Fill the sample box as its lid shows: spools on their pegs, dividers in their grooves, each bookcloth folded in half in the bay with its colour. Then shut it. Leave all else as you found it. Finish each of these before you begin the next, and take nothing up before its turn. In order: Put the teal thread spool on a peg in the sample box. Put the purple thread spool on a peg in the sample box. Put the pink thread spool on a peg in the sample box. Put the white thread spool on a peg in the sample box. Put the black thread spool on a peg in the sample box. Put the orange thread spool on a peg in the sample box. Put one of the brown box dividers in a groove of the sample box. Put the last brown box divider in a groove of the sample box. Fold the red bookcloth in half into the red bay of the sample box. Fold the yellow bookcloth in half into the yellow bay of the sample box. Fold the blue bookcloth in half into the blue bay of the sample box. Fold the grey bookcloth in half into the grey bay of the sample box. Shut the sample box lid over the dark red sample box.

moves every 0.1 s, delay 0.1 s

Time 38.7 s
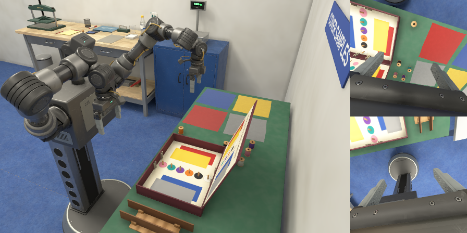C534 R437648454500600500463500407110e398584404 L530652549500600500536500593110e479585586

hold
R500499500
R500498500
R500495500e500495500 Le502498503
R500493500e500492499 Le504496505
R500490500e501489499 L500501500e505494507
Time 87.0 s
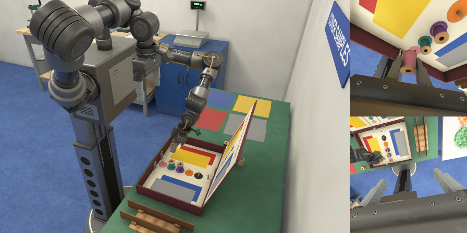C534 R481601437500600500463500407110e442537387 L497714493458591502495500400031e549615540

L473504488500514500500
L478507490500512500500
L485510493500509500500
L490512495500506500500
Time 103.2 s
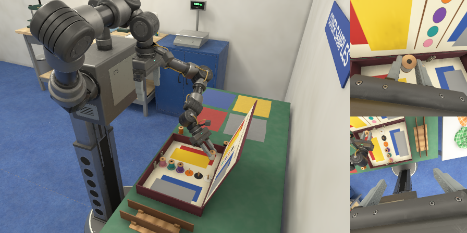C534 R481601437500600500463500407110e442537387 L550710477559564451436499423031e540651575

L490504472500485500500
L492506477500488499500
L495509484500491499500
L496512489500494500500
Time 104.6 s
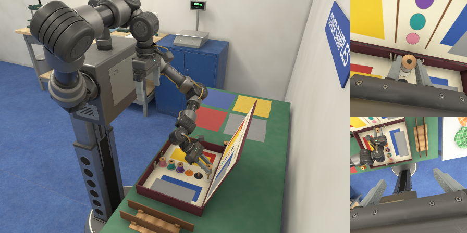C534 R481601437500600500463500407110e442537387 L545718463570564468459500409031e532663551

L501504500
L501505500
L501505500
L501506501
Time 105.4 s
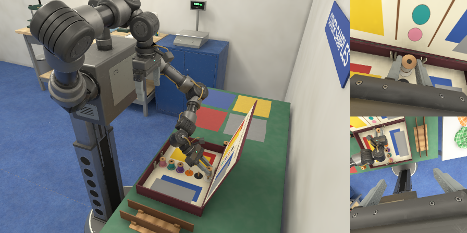C534 R481601437500600500463500407110e442537387 L546722463570564468459500409031e532662549

L500506500
L500506500
L499506500
L500506500
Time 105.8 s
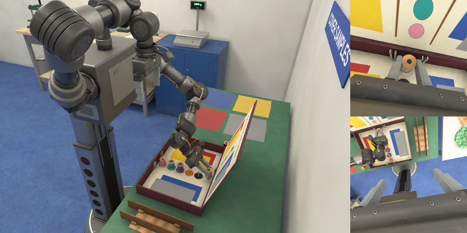C534 R481601437500600500463500407110e442537387 L546724463570564468459500409031e532662549

L500506500
L500506500
L500506500
L500506500
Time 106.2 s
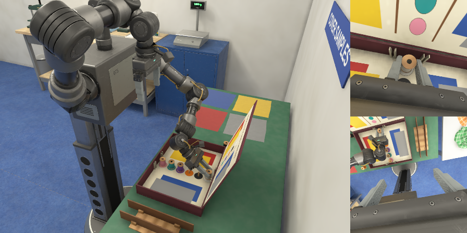C534 R481601437500600500463500407110e442537387 L545727463570564468459500409031e532662547

L500505500
L500505500
L500505500
hold
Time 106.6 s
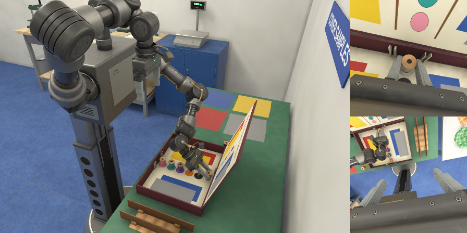C534 R481601437500600500463500407110e442537387 L546729463570564469459500409031e532662547

L500500500
hold
hold
hold
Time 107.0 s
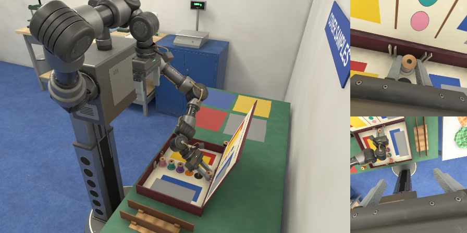C534 R481601437500600500463500407110e442537387 L546729463570564468459500409031e532662546

hold
hold
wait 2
L499500500500500500507
hold
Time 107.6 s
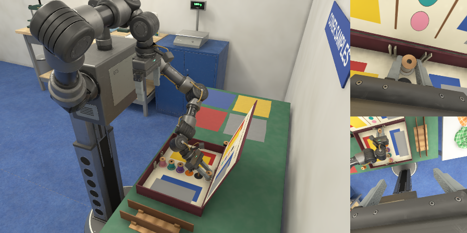C534 R481601437500600500463500407110e442537387 L546729463570564468459500409031e532662546

L499499500500500500510
L500499500500500500505
L500495500500500500497
L500489500
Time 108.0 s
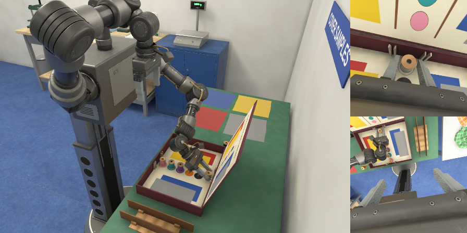C534 R481601437500600500463500407110e442537387 L545729463570564468459500409041e532662546

L500483501
L501478501
L500478500
L500483500
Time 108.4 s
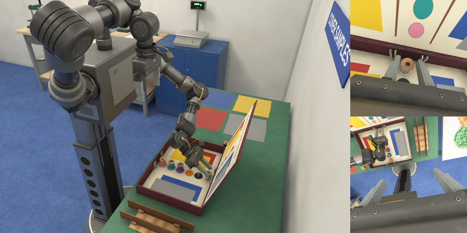C534 R481601437500600500463500407110e442537387 L545723463570564468459500409038e533662549

L500489500
hold
hold
hold
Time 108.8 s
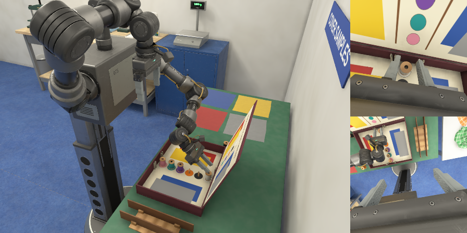C534 R481601437500600500463500407110e442537387 L545718463570564468459500409038e532663551

hold
Le501497496
Le502495493
Le502493491
Le502494490
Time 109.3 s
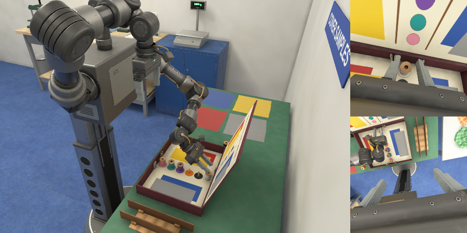C534 R481601437500600500463500407110e442537387 L546718463570564468459500409038e533662549

Le501494489
Le501494488
Le501492487
Le501490485
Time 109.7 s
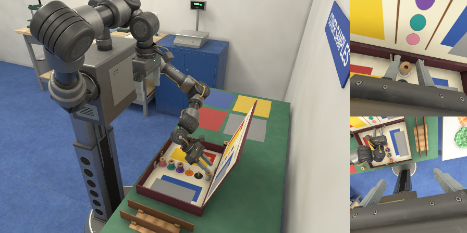C534 R481601437500600500463500407110e442537387 L545718463570564468459500409038e534659545

L499499502501500501500
L499497505502501502500e499502501
L499494511502503503500e499506513
L500490517503505504500e499510524
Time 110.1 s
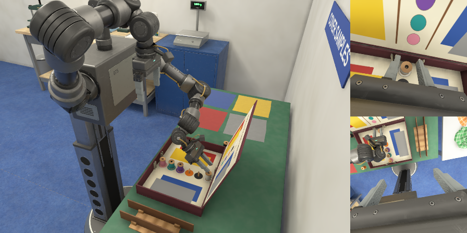C534 R481601437500600500463500407110e442537387 L545717463569565469458500409038e535657542

L502489525505506506500e496517532
L504489531506508507500e498511533
L507491536506509508500e506497535
L510493539506508508500e517479536
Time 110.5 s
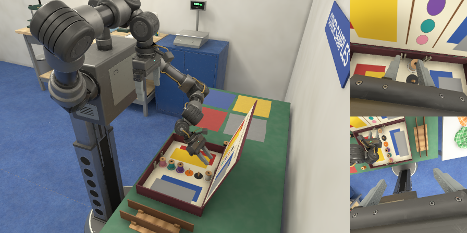C534 R481601437500600500463500407110e442537387 L546713472561572467450502413038e534661553

L513497541506508508500e519471543
L514500542506508507500e514474548
L515501543506508507500
L515501543505508507500
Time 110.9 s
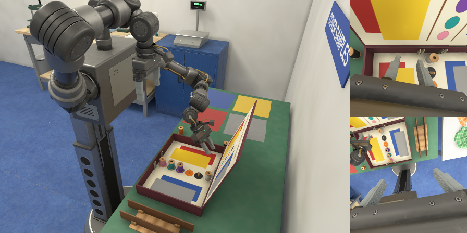C534 R481601437500600500463500407110e442537387 L550712489549581467441503420038e540653570

L515501543505507507500
L515501542505507507503
L517502538505507507500
L519505535505507506507
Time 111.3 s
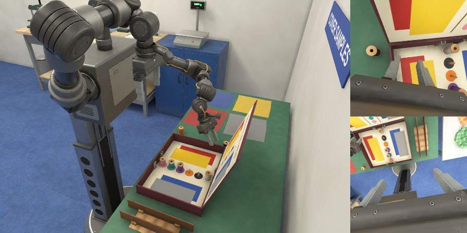C534 R481601437500600500463500407110e442537387 L556712506538587468432503426038e540646589

L522507528504506505500
L524509522504505505505
L526510515503504504500
L527512510503504503503
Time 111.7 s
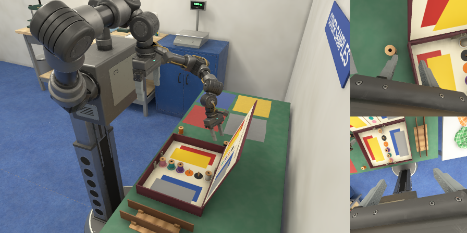C534 R481601437500600500463500407110e442537387 L564715518528591471426501433050e538642598

L524512507502503503500
L521510505502502502500
L515507504501501501500
L510505503501501501500
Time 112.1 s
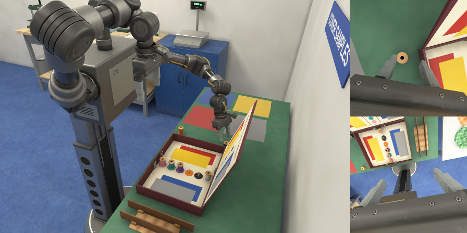C534 R481601437500600500463500407110e442537387 L574719521523593473423500436053e539641597

hold
hold
L500500500
hold
hold
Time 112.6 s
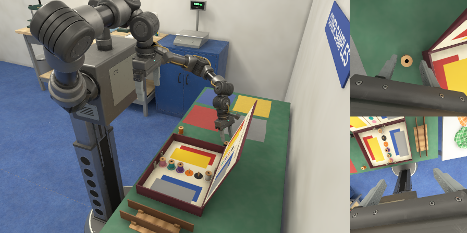C534 R481601437500600500463500407110e442537387 L577721522522594473422500437053e539641596

L500503500
L500506500
L500512501
L500515501500501500497
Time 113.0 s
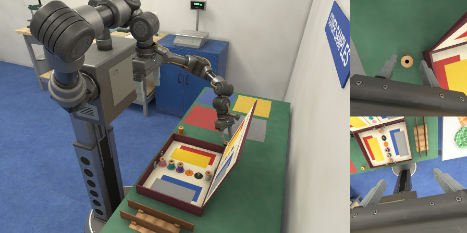C534 R481601437500600500463500407110e442537387 L577722522522594473422500437053e539642596

L500518501
L500517500500500499497
L500517501
L500516500500500500493
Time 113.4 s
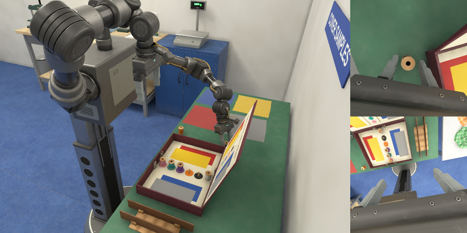C534 R481601437500600500463500407110e442537387 L577729522522594473422500437047e538645595

L500513500
L500509500
L499505500
hold
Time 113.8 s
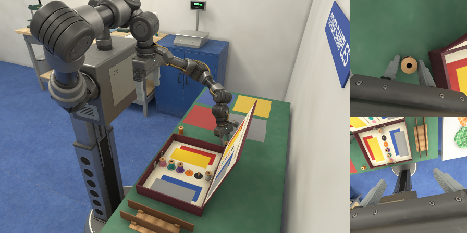C534 R481601437500600500463500407110e442537387 L577734522521594473422500437040e537648594

hold
L500500500500500500492
hold
hold
hold
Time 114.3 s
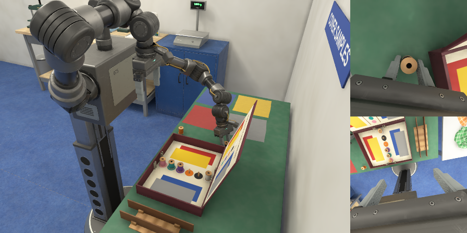C534 R481601437500600500463500407110e442537387 L577735522521594473422500437032e537648593

L500499500500500500492
hold
hold
hold
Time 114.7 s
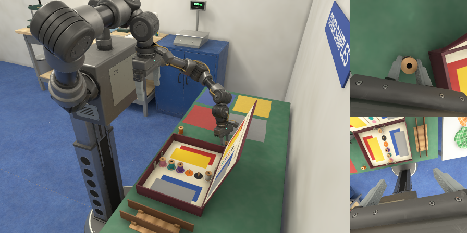C534 R481601437500600500463500407110e442537387 L577734522521594473422500437030e537648593

L500500500500500500492
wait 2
L500497500
L499493500
L499486501
L499480502
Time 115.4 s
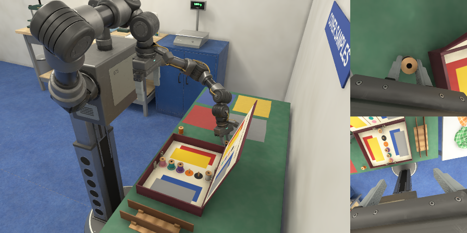C534 R481601437500600500463500407110e442537387 L577733522521594473422500437030e537647594

L499473502
L498469501
L494469499500498500500
L489471497500497500500
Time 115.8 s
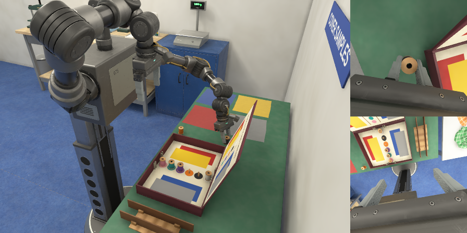C534 R481601437500600500463500407110e442537387 L576724523522594473422500437030e539643596

L481477495500496500500
L474481491500494500500
L467488486500492501500
L463494480500490501500e507500480
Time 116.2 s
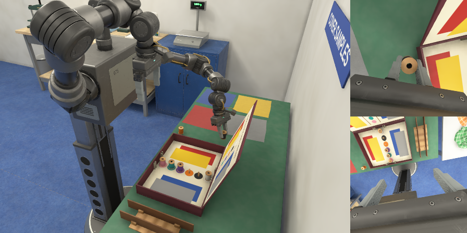C534 R481601437500600500463500407110e442537387 L570714521524594474426500433030e540639597

L463498475501490500500e512496469
L466499470501490500500e516490459
L471500465500491501500e516486450
L474501461500492501500e516479442
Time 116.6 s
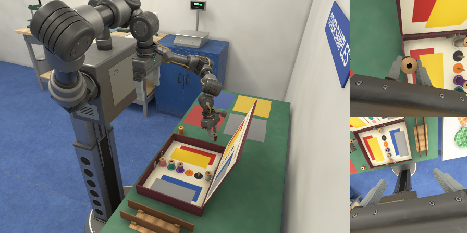C534 R481601437500600500463500407110e442537387 L555712511527594478436501424030e544638586

L477502459500492500500e514475436
L479502458500492500500e509473432
L480502456500492500500e502478431
L480502456500492500500e496481432
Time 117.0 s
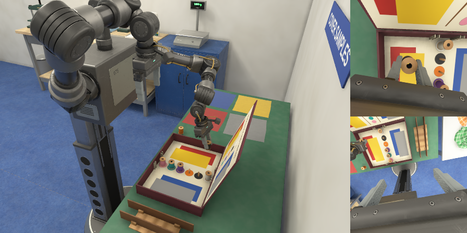C534 R481601437500600500463500407110e442537387 L546713495529594481445500417030e549629562

L480503457500493500500e490487436
L481503459500493500500e486488440
L483505464500494500500e484495450
L486508470500495500500e485503462
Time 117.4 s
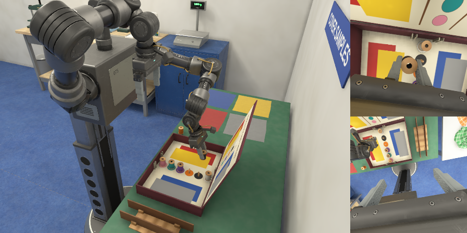C534 R481601437500600500463500407110e442537387 L538714478531594484453500412030e546623536

L490511479500496500500e488508475
L493512486
L496512493499499500500
L499511498
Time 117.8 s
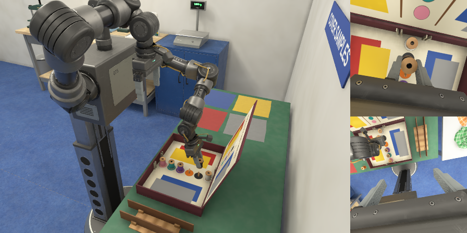C534 R481601437500600500463500407110e442537387 L534718468532594486459501409030e541625523

L500509500
L500506500
hold
hold
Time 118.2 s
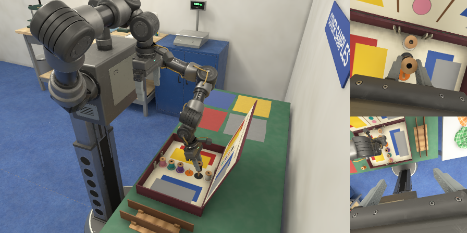C534 R481601437500600500463500407110e442537387 L534722467532594486459500409030e540628523

hold
L500501501
L500503501
L500505501
L500505501501499501500
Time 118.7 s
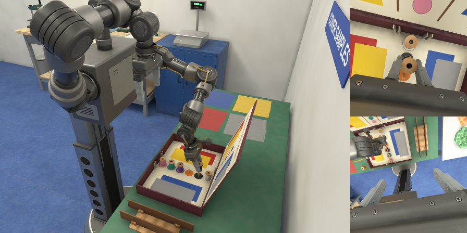C534 R481601437500600500463500407110e442537387 L534722468532594486459500409030e540628523

L500506501
L500506501
L500506501
L500506500
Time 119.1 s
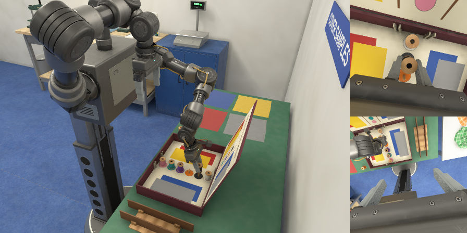C534 R481601437500600500463500407110e442537387 L534725468531594487460500409030e540630523

L500506500
L500506500
L500505500
L500506500
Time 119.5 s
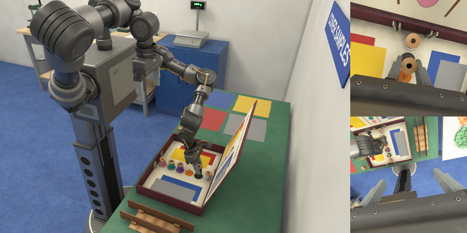C534 R481601437500600500463500407110e442537387 L534727468531594487460500409030e539632523

L500506500
L500506500
L500506500
L500506500
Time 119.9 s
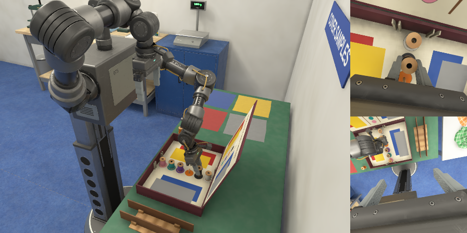C534 R481601437500600500463500407110e442537387 L534730468531594487460500408030e539633524

L500506500
L500506500
L499506501
L499505501
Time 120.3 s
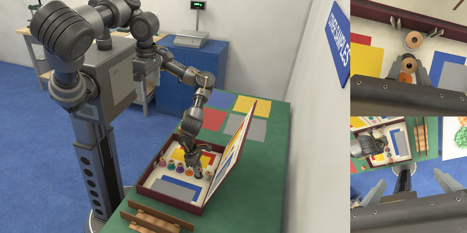C534 R481601437500600500463500407110e442537387 L534732468531594487460500408030e538635523

hold
L500500500
hold
hold
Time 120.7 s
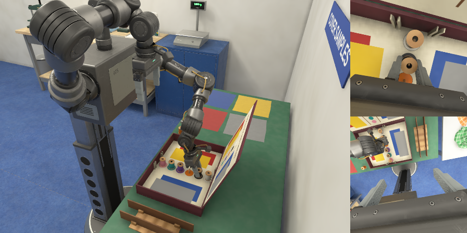C534 R481601437500600500463500407110e442537387 L534733468531594487460500408030e538636524

hold
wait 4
L500500500500500500507
hold
L500500500500500500510
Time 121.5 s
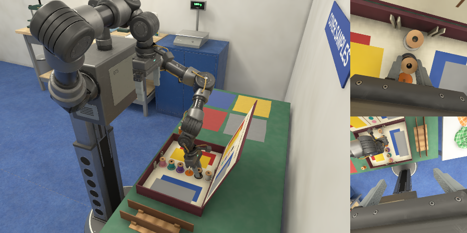C534 R481601437500600500463500407110e442537387 L534733468531594487460500408030e538636524

L500500500500500500505
L500499500
L500496500
L500492500500500500505
